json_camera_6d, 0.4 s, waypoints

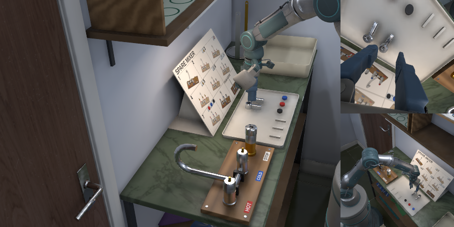R 326 -65 1591, 8 84 54, -6 54 -84, 47. Base. Camera 924, -8 -83 -55
{"arm": {"position": [0.326, -0.065, 1.591], "rotation": [0.995, -0.031, -0.096, -0.064, 0.542, -0.838], "gripper": 0.047}, "base": [0.000, 0.000, 0.000]}

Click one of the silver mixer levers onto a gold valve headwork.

{"arm": {"position": [0.336, -0.088, 1.674], "rotation": [0.910, 0.166, -0.379, -0.407, 0.528, -0.745], "gripper": 0.047}, "base": [0.000, 0.000, 0.000]}
